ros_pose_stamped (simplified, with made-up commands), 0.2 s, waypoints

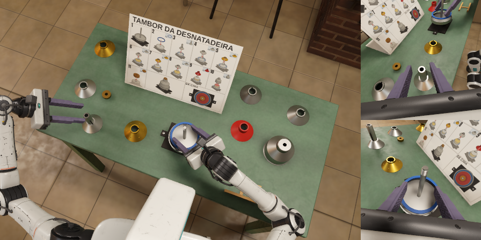R 485 16 84, 51 57 -64, 75 -67 0, 72. L 472 403 119, 31 -70 -64, -91 -41 0, 48. Camera 118 -45 1210, 35 7 -93, 22 -98 0
right_pose: {position: {x: 0.4848, y: 0.0163, z: 0.0843}, orientation: {x: -0.826, y: -0.370, z: -0.388, w: 0.173}}
right_gripper: {position: 0.0720}
left_pose: {position: {x: 0.4716, y: 0.4032, z: 0.1193}, orientation: {x: 0.760, y: -0.492, z: 0.355, w: 0.232}}
left_gripper: {position: 0.0476}

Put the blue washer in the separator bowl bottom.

right_pose: {position: {x: 0.4846, y: 0.0169, z: 0.0830}, orientation: {x: -0.827, y: -0.370, z: -0.386, w: 0.173}}
right_gripper: {position: 0.0737}
left_pose: {position: {x: 0.4723, y: 0.4023, z: 0.1173}, orientation: {x: 0.760, y: -0.492, z: 0.355, w: 0.232}}
